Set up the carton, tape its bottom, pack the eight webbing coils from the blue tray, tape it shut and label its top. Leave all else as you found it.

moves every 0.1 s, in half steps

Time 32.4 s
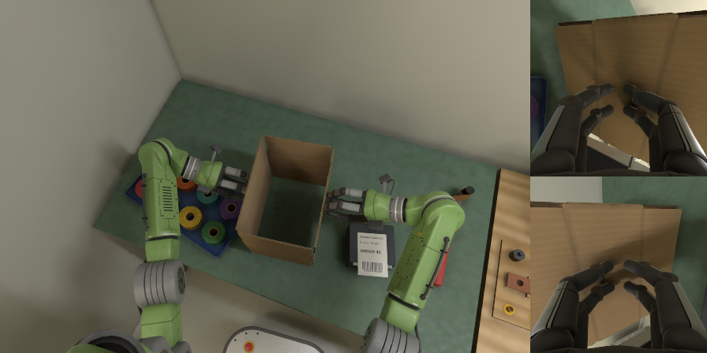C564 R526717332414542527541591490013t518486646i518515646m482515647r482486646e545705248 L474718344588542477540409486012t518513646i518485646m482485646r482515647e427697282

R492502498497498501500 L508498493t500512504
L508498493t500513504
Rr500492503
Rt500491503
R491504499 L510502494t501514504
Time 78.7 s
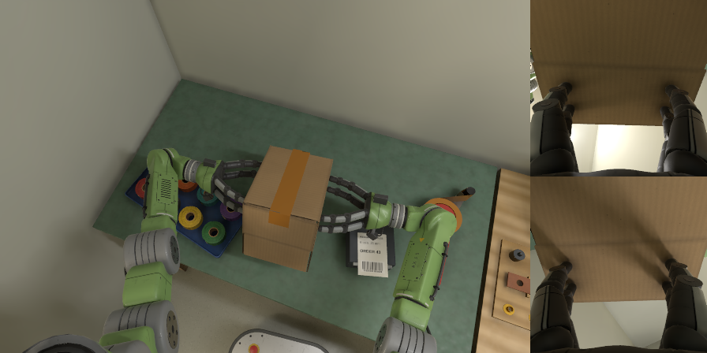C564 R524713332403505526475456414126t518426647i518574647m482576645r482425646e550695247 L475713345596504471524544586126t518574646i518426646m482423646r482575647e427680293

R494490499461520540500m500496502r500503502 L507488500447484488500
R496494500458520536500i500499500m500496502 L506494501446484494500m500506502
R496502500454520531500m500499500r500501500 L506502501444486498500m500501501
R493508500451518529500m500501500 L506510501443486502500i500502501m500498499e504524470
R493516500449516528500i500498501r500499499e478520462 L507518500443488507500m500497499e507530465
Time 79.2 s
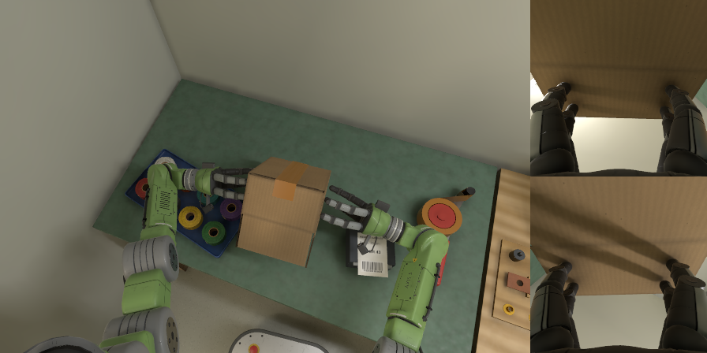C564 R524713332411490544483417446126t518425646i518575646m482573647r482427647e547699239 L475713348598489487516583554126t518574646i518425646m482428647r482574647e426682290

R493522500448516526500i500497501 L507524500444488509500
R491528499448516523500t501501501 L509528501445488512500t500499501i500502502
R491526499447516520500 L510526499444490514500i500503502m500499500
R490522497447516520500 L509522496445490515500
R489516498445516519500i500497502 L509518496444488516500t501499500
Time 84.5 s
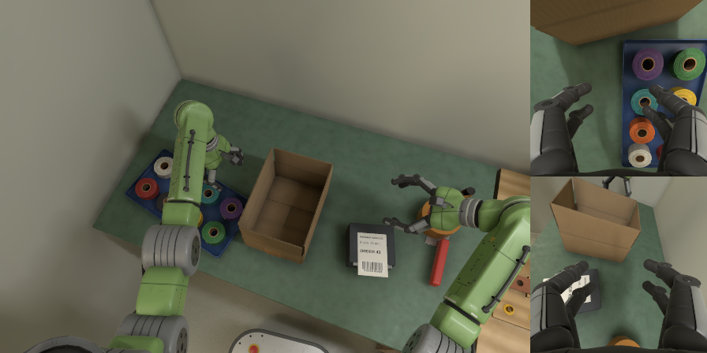C564 R565701328430559541527468591076t519451647i518543647m482544647r482457647e560676243 L453731367510599495440502420079t518549647i518455646m482454646r482546646e441670293

R573424501519494495500t500501500i500499500m500499500r500501500 L487494511511508520500t500495500i500513499m500513499r500486499
R555440501514496496500t500504500i500487499m500487499r500513499 L495496504506504510500t500501500i500501500m500502500r500498500
R535460499508496498500t500500499i500499500m500499500r500501500 Lt500501500i500502500m500502500r500499500
R514480499505498499500t500504500m500499500r500499500 Lt500498500i500495501m500496501r500505501
Rt500503500m500504500 Lr500503500
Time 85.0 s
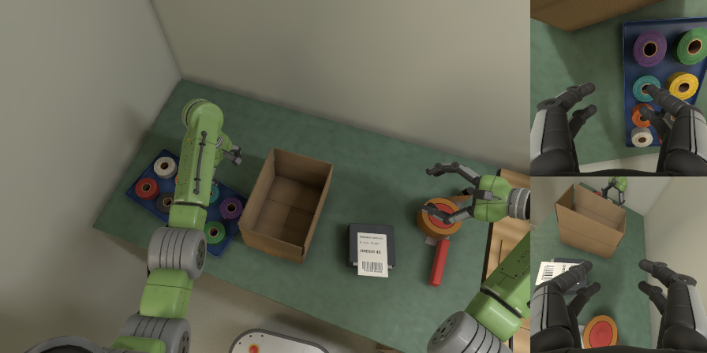C564 R578688328430556544522458588066t519456646i518538647m482539647r482462646e568668247 L451731369500600500438500422072t518547647i518458646m482458646r482541647e443671292

L497498498
hold
hold
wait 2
R497500498
hold
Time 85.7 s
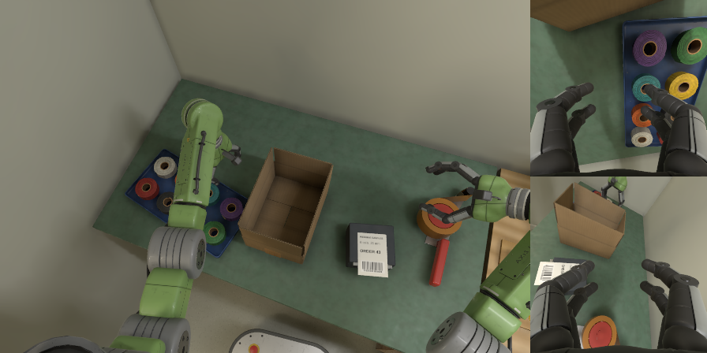C564 R578688328430556545522457588066t519459647i518541647m482541647r482459646e568668247 L451731369500600500438500422071t518544647i518457647m482457647r482543646e443671292

hold
hold
R499498497 B500504502
B500516507
B501531515
L488502500 B501542520
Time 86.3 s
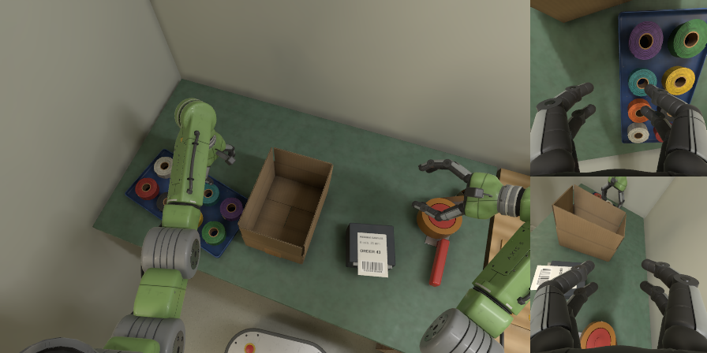C564 R572689331429555543521457588066t519459647i518541647m482541647r482459646e561668250 L444730370499600500439500421072t518544647i518456647m482457647r482543646e435671293

B500544521
B500538518
B500524511
hold
hold
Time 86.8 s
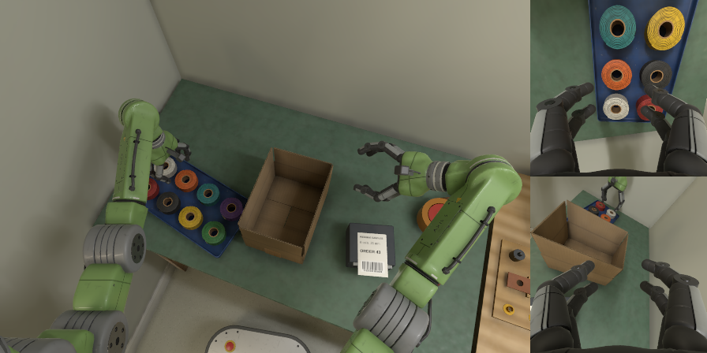C564 R544688341428557539515457589066t519459647i518541647m482541647r482459646e543668258 L414732372502600500444501417072t518544647i518456647m482457647r482543646e415671294

hold
hold
hold
hold
hold
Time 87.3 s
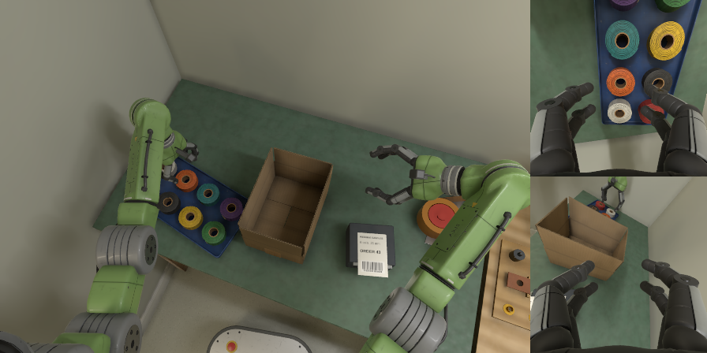C564 R550689340427555540516458589066t519459647i518541647m482541647r482459646e544668258 L420730372500600500443500418072t518544647i518456647m482457647r482543646e416671294

hold
hold
hold
hold
R499508497e501508503 L499508497e500508504
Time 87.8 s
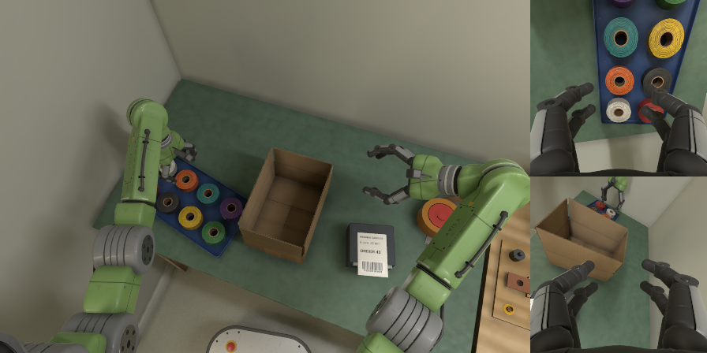C564 R549689340427556540516457589066t519459647i518541647m482541647r482459646e544668258 L419730372500600500443500418072t518544647i518456647m482457647r482543646e416671294

R494522499e501524503 L494524499e500522504
R494534499e501538503 L494538499e500536504
R496534500e502540504 L497538498e501538503
R499526497e501530503 L499526497e501530503
R499512497 L501510498
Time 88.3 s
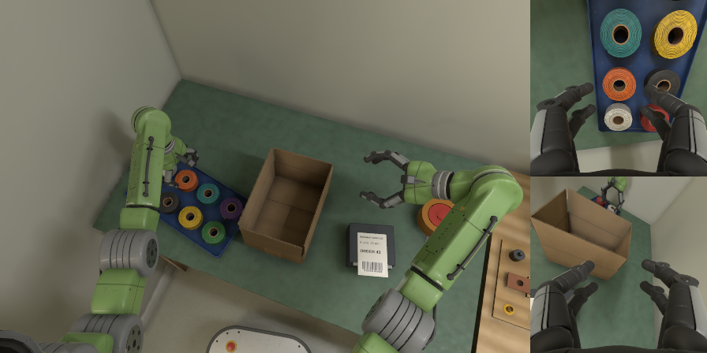C564 R548696340427556540516458589066t519459647i518541647m482541647r482459646e544676258 L418739372500600500443500418072t518544647i518456647m482457647r482543646e416679294

R500502496
hold
hold
hold
L498520496
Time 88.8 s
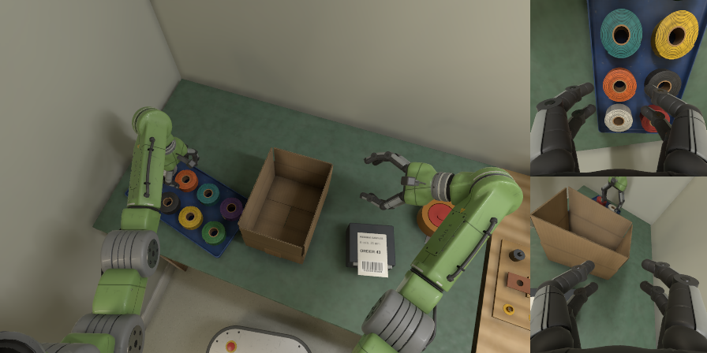C564 R548697340427556540516457589066t519459647i518541647m482541647r482459646e544677258 L419739372500600500443500418072t518544647i518456647m482457647r482543646e416680294

L499540495
L498554492
L499556495
L498546496
L499530497
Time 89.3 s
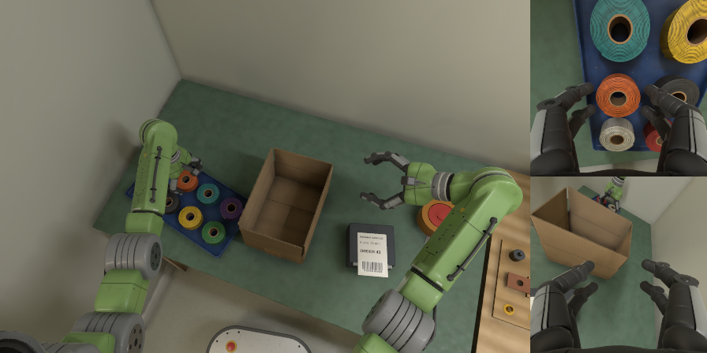C564 R548697340427556540516457589066t519459647i518541647m482541647r482459646e544677258 L418751371500600499443500418072t518544647i518456647m482457647r482543646e416684294

L499514497
hold
hold
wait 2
L497498498
L496498500
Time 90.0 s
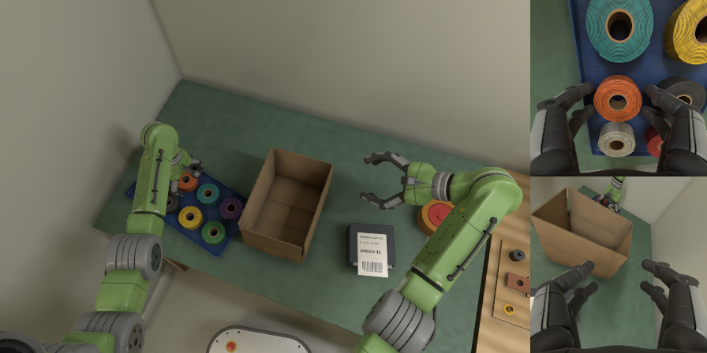C564 R548697340427556540516457589066t519459647i518541647m482541647r482459646e544677258 L418753371500600500443500418072t518544647i518456647m482457647r482543646e415685294

hold
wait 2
Lt500494500i500505500m500505500r500494500
Lt500489500i500511500m500511500r500489500
Lt500488500i500512500m500512500r500488500
Lt500498500i500503500m500503500r500496500
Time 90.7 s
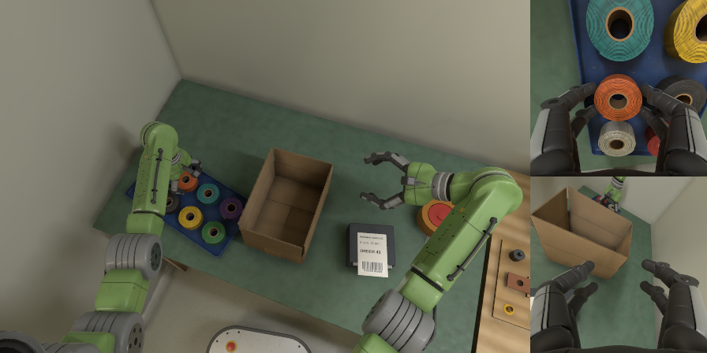C564 R548697340427556540516457589066t519459647i518541647m482541647r482459646e544677258 L418753371500600500443500418057t518536647i518463647m482464647r482535647e415685294

Lt500496499i500508499m500506499r500494499
Lt500491498i500515497m500513497r500488498
Lt500488498i500517497m500515497r500485497
Lt500489498i500516497m500514497
L498490496
L498476496
L506454494
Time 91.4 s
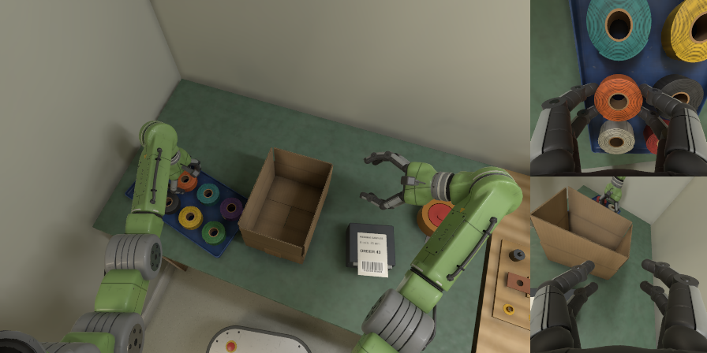C564 R548697340427556540516458589066t519459647i518541647m482541647r482459646e544677258 L418751371500600500443500418055t518535646i518464647m482466646r482533646e415684294

L522432485501498498500
L545418473501496494500
L568416458502494492500
L583416451503492490500
L588416447502492489500
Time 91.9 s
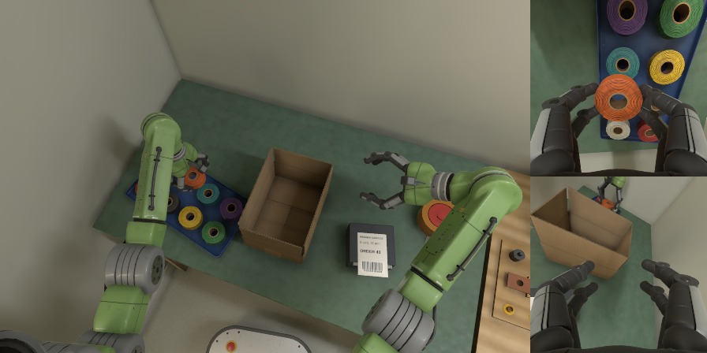C564 R548697340427556540516458589066t519459647i518541647m482541647r482459646e544677258 L429734365504600502446504416055t519535646i518464647m482466646r482533646e419680285

L588414447502492489500
L585416448502492489500
L588418447502492489500
L592422444502494489500e523472472
L598430441503494488500e524488475
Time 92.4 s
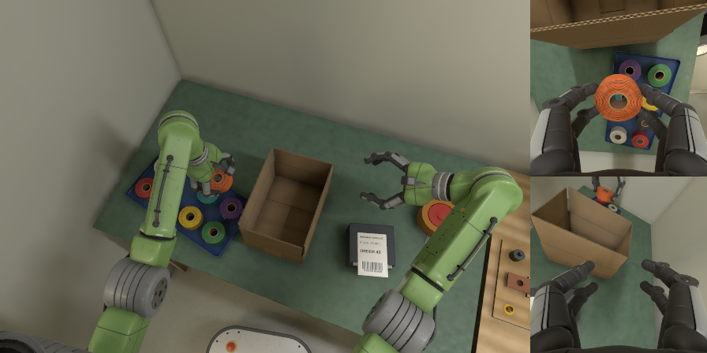C564 R548697340427556540516458589066t519459647i518541647m482541647r482459646e544677258 L455710350513599507454512412055t519535646i518464647m482466646r482533646e425672275

L602442439504492489500
L607458439504492489500
L611472439505492487500
L597486447504494489500
L570496462503496490500
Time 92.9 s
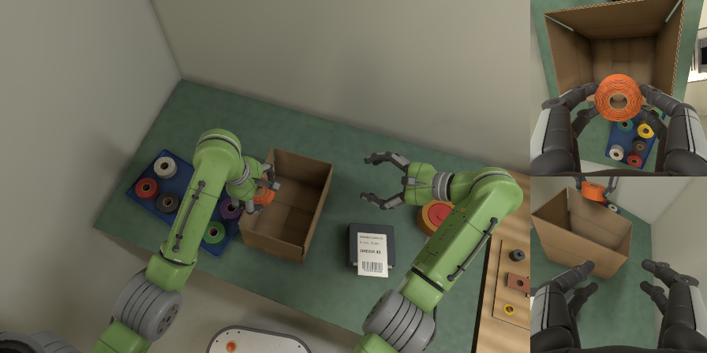C564 R548697340427556540516458589066t519459647i518541647m482541647r482459646e544677258 L480701337521597513461520410055t519535646i518464647m482466646r482533646e432671267

L541498477
L513500489500498496500
Le510532515
L497500498
hold
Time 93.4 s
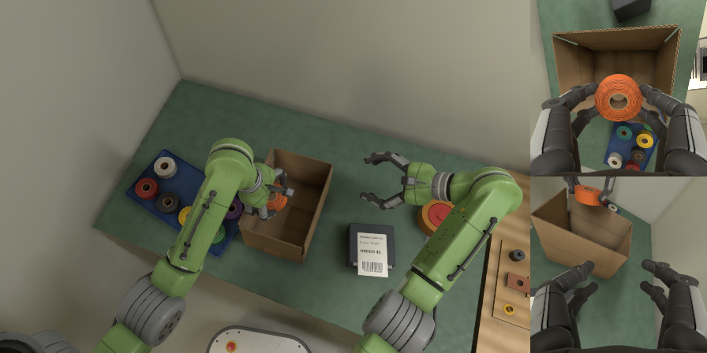C564 R548697340427556540516458589066t519459647i518541647m482541647r482459646e544677258 L488701333525596514464523410055t519535646i518464647m482466646r482533646e433672266

L498508499499500502500
Re501498503 L496522500497500505500e507514511
Re501496503 L495550501493500512500e513522514
L494582503489498519500
L492602502487498523500
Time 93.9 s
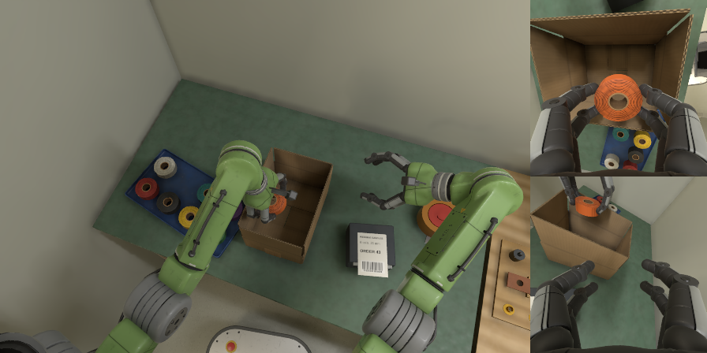C564 R548697340427556540516457589066t519459647i518541647m482541647r482459646e544677258 L487708333519598511463517409055t519535646i518464647m482466646r482533646e435675268

L491610499488498521500
L491606495490498517500
L491602492492500514500
L491592492495500509500
L492584493
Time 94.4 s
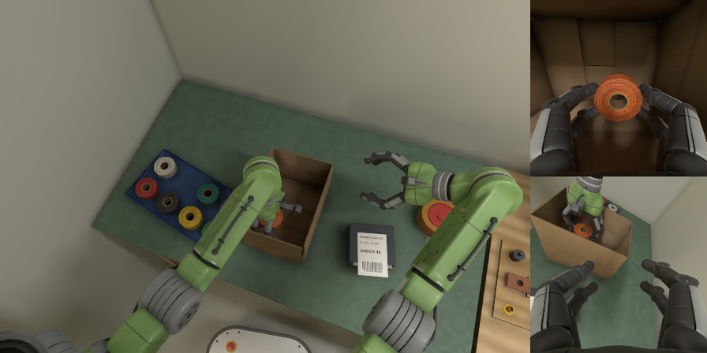C564 R548697340427556540516457589066t519459647i518541647m482541647r482459646e544677258 L485739333501600500462500407055t519535646i518464647m482466646r482533646e438683271

L496568495502500501500
L498552496502500501500
L498534499
L498520499
L498508499
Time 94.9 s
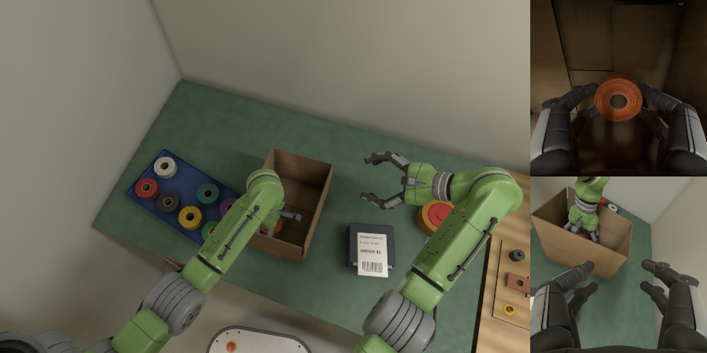C564 R548697340427556540516457589066t519459647i518541647m482541647r482459646e544677258 L485752332500600500462500407055t519535646i518464647m482466646r482533646e438688270

hold
hold
Lt500492499i500512498m500510499r500490498
L498494499t500497500i500504500m500503500r500496500
L498492499t500501500i500499500m500499500r500501500
L497490498t500501500i500499500m500499500r500501500
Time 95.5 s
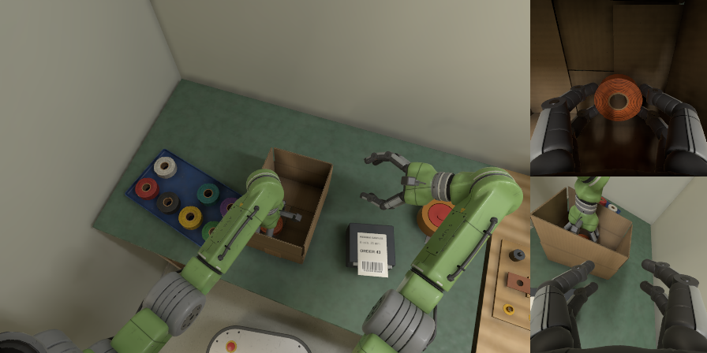C564 R548697340427556540516457589066t519459647i518541647m482541647r482459646e544677258 L485752333500600500462500407057t519536647i518463647m482465647r482534647e438688270

L498480496t500502500i500498500m500498500r500502500
L498460499t500502500i500498500m500498500r500502500
L500430500501500498500t500506500i500495500m500493500r500507500
L500404500503500495500t500506500i500494500m500493500r500508500
L503384502506500490500t500504500i500496500
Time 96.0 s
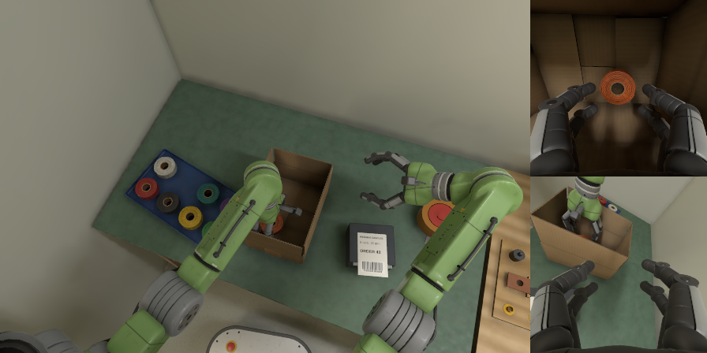C564 R548697340427556540516458589066t519459647i518541647m482541647r482459646e544677258 L485738333502600502462502407068t519542647i518458647m482459647r482540647e438683270

L505374503509502484500r500503500
L504370500510502478500e486462492
L499374497512502475500e481474489
L481396505510502478500e478482494
L454430515506504485500e474486501
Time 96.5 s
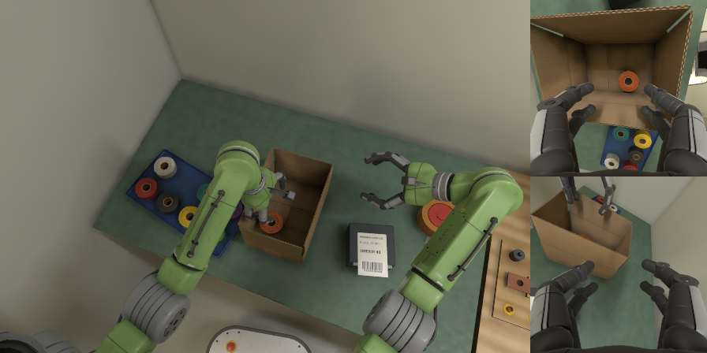C564 R548697340427556540516457589066t519459647i518541647m482541647r482459646e544676258 L486706334520597511463519409071t519543647i518457647m482457647r482543647e433674267

L420472530499504495500e471494511
L396508540495504501500
L382530541493504505500
L380538537493504508500
L380546528494506510500
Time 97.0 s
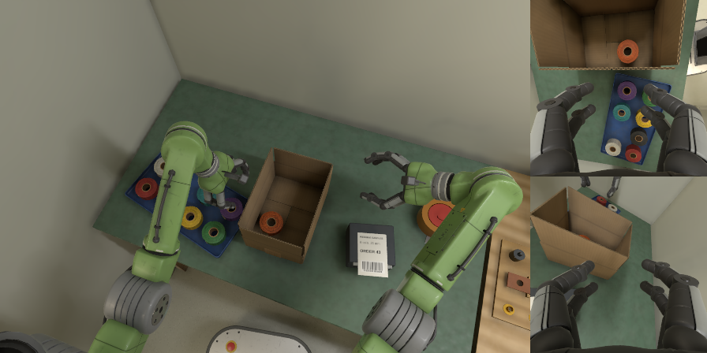C564 R548697340427556540516458589066t519459647i518541647m482541647r482459646e544676258 L463706342522597508460516410071t519543647i518457647m482457647r482543647e424674270

L383552523496508511500
L385558519496508511500
L386560518497508512500
L389564517497510512500
L389566517498510515500
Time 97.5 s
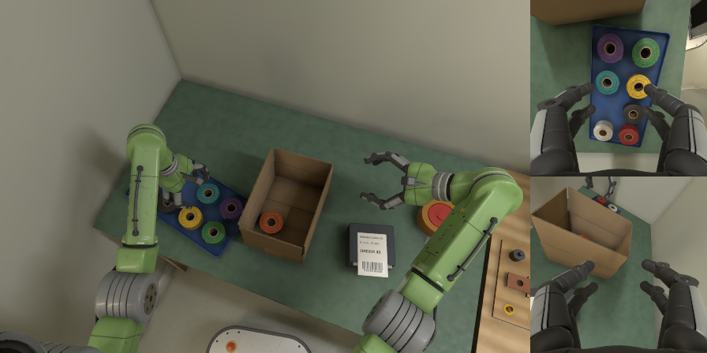C564 R548697340427556540516457589066t519459647i518541647m482541647r482459646e544676258 L433721349513599502452508413071t519543647i518457647m482457647r482543647e416680273

L392566516500510516500
L397560515500510516500
L420548511500508512500
L447530509501506510500
L475514504
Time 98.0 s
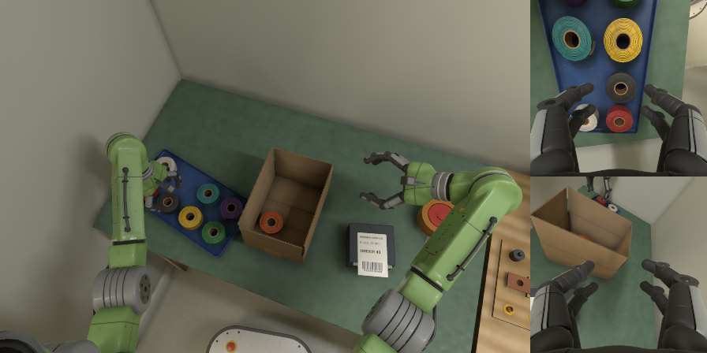C564 R548697340427556540516457589066t519459647i518541647m482541647r482459646e544676258 L407737353501600500444501417071t519543647i518457647m482457647r482543647e411687277

L491504499
hold
hold
hold
hold
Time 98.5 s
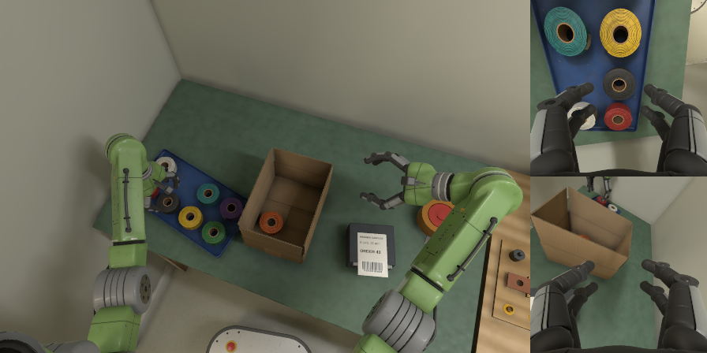C564 R548697340427556540516457589066t519459647i518541647m482541647r482459646e544676258 L405738353500600500443500418071t519543647i518457647m482457647r482543647e411688277

L499510497
L499526497
L498542496
L496552495
L497552494
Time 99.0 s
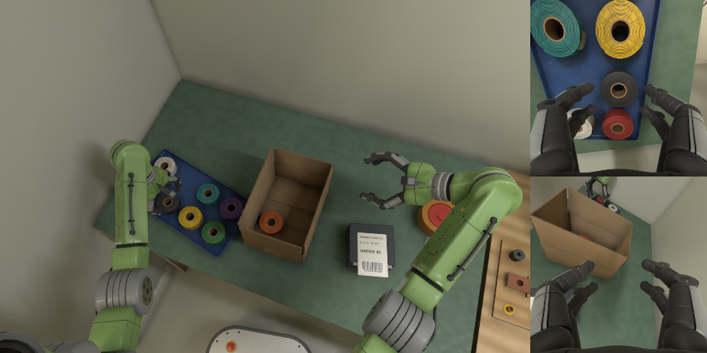C564 R548697340427556540516457589066t519459647i518541647m482541647r482459646e544676258 L405745353500600500443500418071t519543647i518457647m482457647r482543647e411691276

L499542497
L499528497
L499516497
L499508497
hold
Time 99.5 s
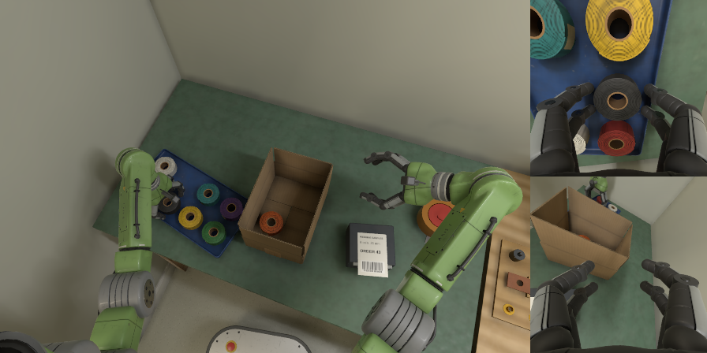C564 R548697340427556540516457589066t519459647i518541647m482541647r482459646e544676258 L405753353500600500443500418071t519543647i518457647m482457647r482543647e411694275

hold
Lt500497500i500503500m500503500r500497500
Lt500492500i500508500m500508500r500492500
Lt500488500i500512500m500512500r500488500
Lt500498500i500502500m500502500r500498500
Lt500495499i500508499m500507499r500493499
Lt500491498i500514497m500512498r500488498
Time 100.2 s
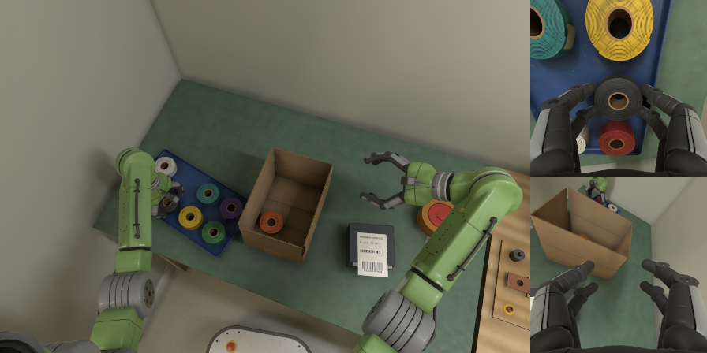C564 R548697340427556540516457589066t519459647i518541647m482541647r482459646e544676258 L405753353500600500443500418059t519537647i518462647m482464647r482535647e411694275

L499498497t500488497i500518496m500516496r500484496
L499484497m500514497r500486497
L503468499
L516446500
L535432499499498497500
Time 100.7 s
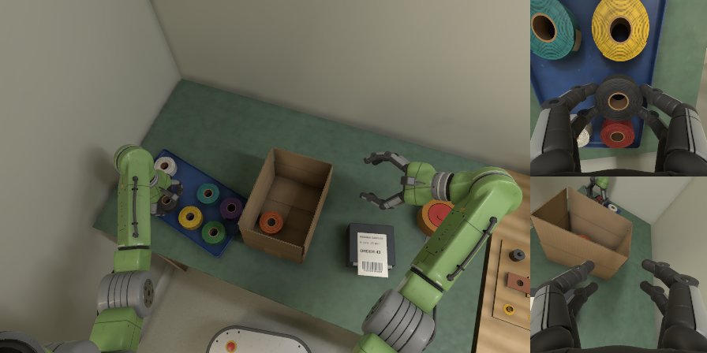C564 R548697340427556540516457589066t519459647i518541647m482541647r482459646e544676258 L406749353500600500443500418055t519536646i518464646m482466646r482533646e411692275

L566430501500494496500
L593436503500492496500
L605434502501492494500
L606430503501494494500
Re501498503 L604426504500494493500e534472524
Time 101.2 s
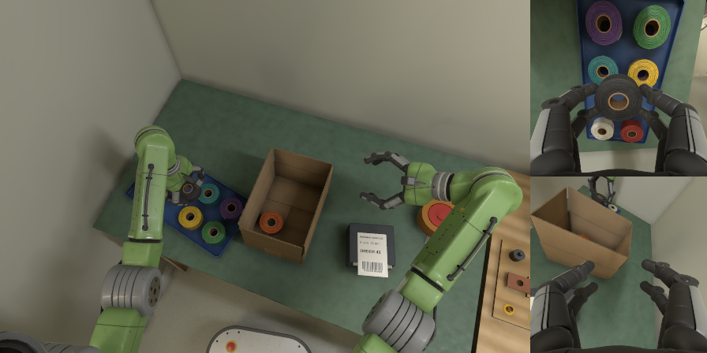C564 R548697340427556540516458589066t519459647i518541647m482541647r482459646e544676258 L430730354504600502448503414055t519536646i518464646m482466646r482533646e418682277

L599424504500492493500
L599424504501492491500
L600422502501494491500
L604430500501494491500
L608438497501494491500
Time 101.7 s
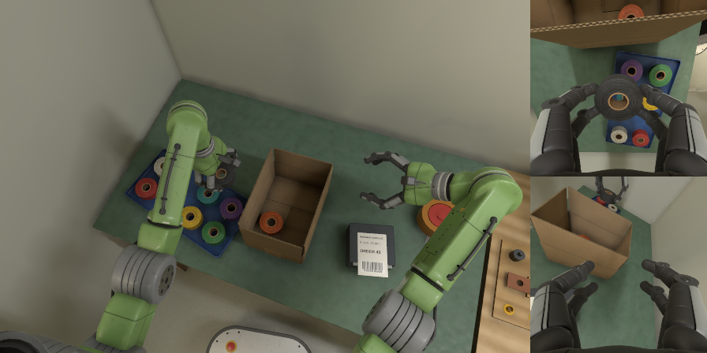C564 R548697340427556540516458589066t519459647i518541647m482541647r482459646e544676258 L454712355509600502454506412055t519536646i518464646m482466646r482533646e428671283

L612448498499492490500
L617458498499492490500
L618472496502494489500
L613482496502494489500
L588490495501494491500
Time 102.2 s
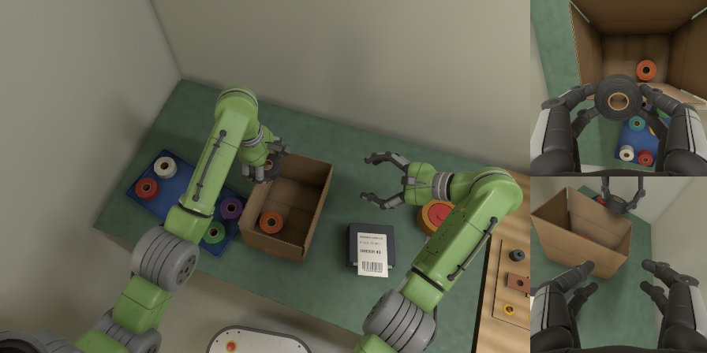C564 R548697340427556540516458589066t519459647i518541647m482541647r482459646e544676258 L488701354517598503461509409055t519535646i518464646m482466646r482533646e441661287

L558494496
L525498496500498496500
hold
hold
hold
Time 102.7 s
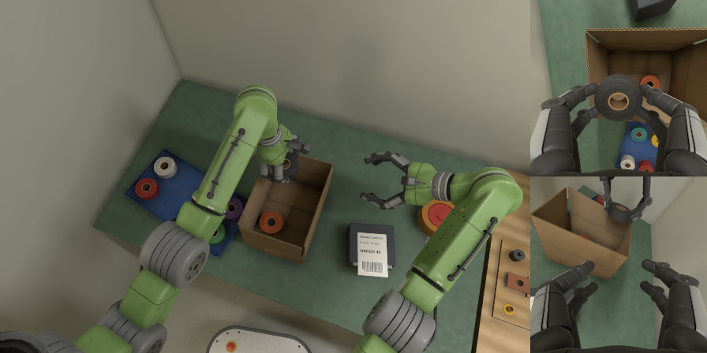C564 R548697340427556540516457589066t519459647i518541647m482541647r482459646e544676258 L497700354520598503463510408055t519536646i518464646m482466646r482533646e445660288

hold
hold
L498516496501500503500
L494536494500500507500
L490568494497500512500
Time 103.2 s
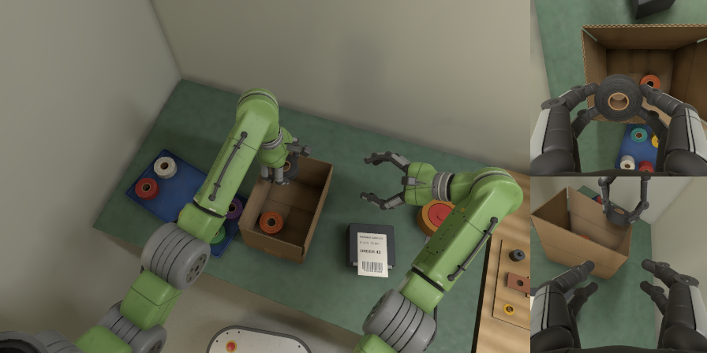C564 R548697340427556540516457589066t519459647i518541647m482541647r482459646e544676258 L496704354518598503463509408055t519535646i518464646m482466646r482533646e445662288

L488592493497500517500
L488608493496500519500
L490610497498500515500
L491604499500498512500
L494598499501498510500
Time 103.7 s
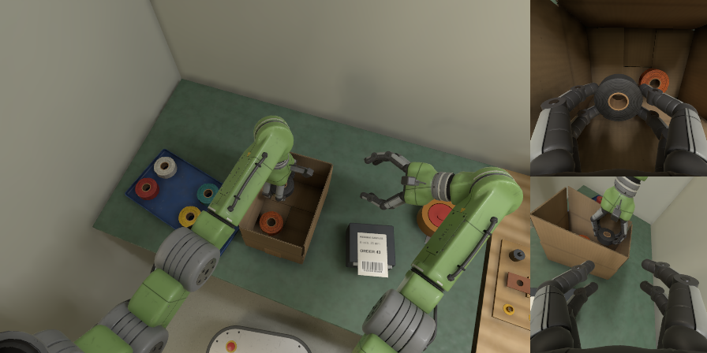C564 R548697340427556540516458589066t519459647i518541647m482541647r482459646e544676258 L494731353503600500462501407055t519535646i518464646m482466646r482533646e448671289

L496588500500500507500
L496576500
L497560498
L497544498
L498526499
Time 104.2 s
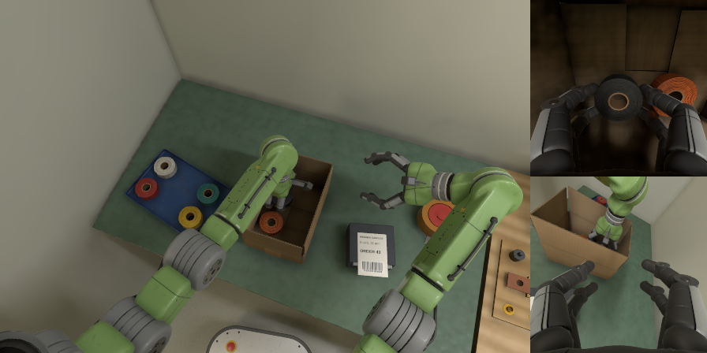C564 R548697340427556540516457589066t519459647i518541647m482541647r482459646e544676258 L493750353500600500462500407055t519535646i518464646m482466646r482533646e450678290

L498512499
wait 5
L497498498
hold
hold
L497496498t500495499i500508499m500507499r500493499
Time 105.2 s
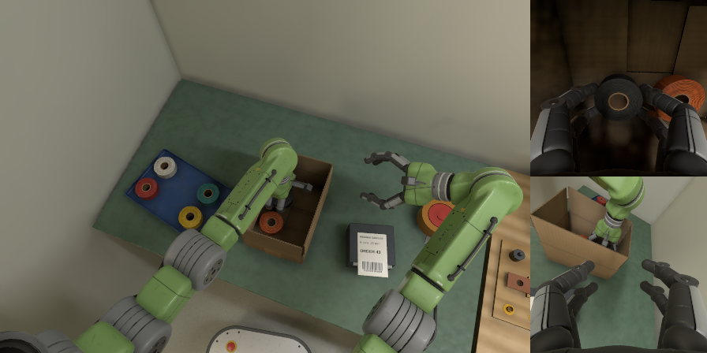C564 R548697340427556540516457589066t519459647i518541647m482541647r482459646e544676258 L493752353500600500462500407055t519536646i518464646m482466646r482533646e450678290

L497494498t501500500i500501500m500501500r500499500
L498492496t500501500i500499500m500499500r500501500
L498490496t500501500i500498500m500498500r500501500
L497478498t499502500i500498500m500498500r500502500
L497462498t500503500i500497500m500497500r500503500
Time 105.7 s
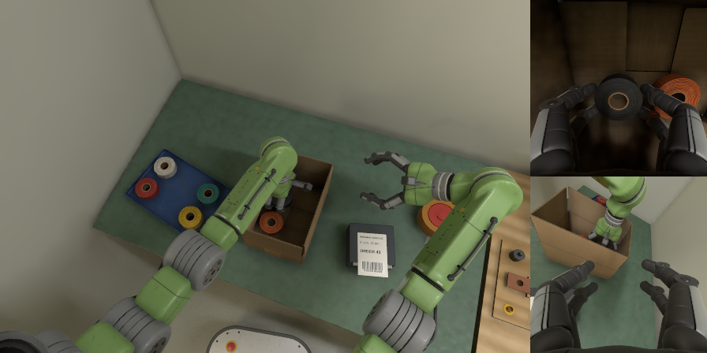C564 R548697340427556540516458589066t519459647i518541647m482541647r482459646e544676258 L493750353500600500462500407060t519538646i518462647m482464646r482535646e449678290

L498434496t500506500i500493500m500491500r500508500
L500406496500500496500t500505500i500495500m500493500
L500386496501500491500i500497500
L500378496502500489500
L503372499502500485500
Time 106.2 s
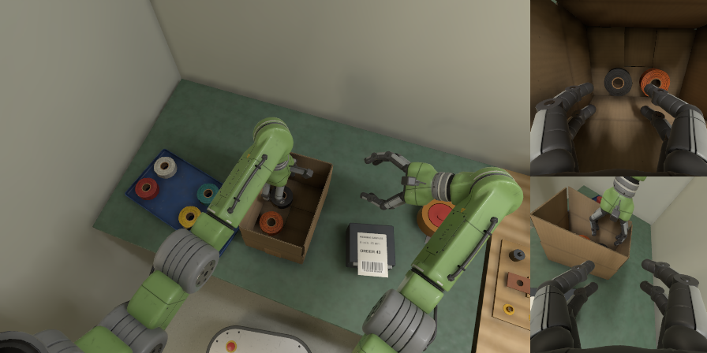C564 R548697340427556540516458589066t519459647i518541647m482541647r482459646e544676258 L494729353504600501462503407071t519543646i518457647m482457646r482543646e447669288

L503374502502502480500
L488394505499502478500
L464422507493504480500
L424466507487506483500
L394504504483510486500
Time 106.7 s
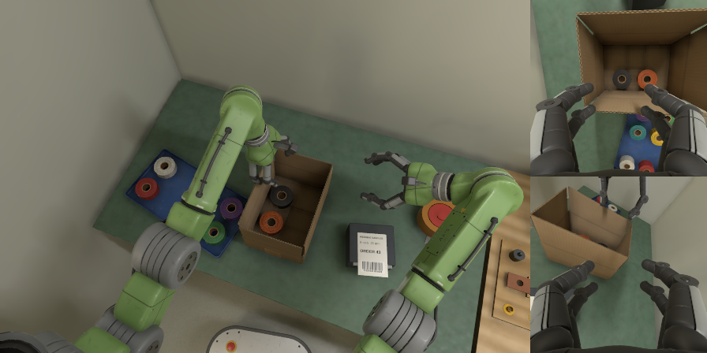C564 R548697340427556540516457589066t519459647i518541647m482541647r482459646e544676258 L488703354523597498461507408071t519544646i518457647m482457646r482543646e439659288

L383534495480512486500
L391552486482514487500
L411576474485516489500
R499498497 L430594469491516492500
L444606470495514497500
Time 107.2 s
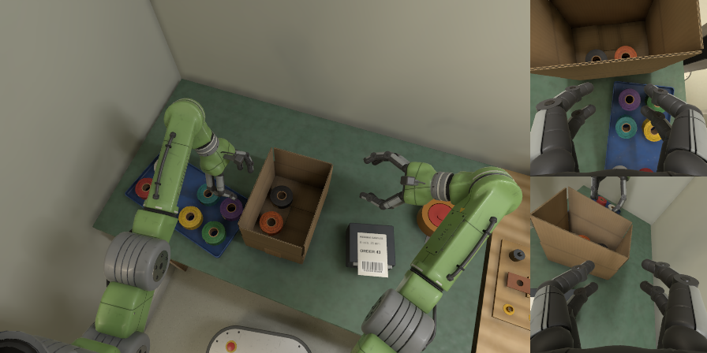C564 R548697340427556540516457589066t519459647i518541647m482541647r482459646e544676258 L463719350532593481449500414071t519544646i518457647m482457646r482543646e425667287

L454606476498512499500
L466584483500510500500
L476556489502506501500
L487526495
L495510497
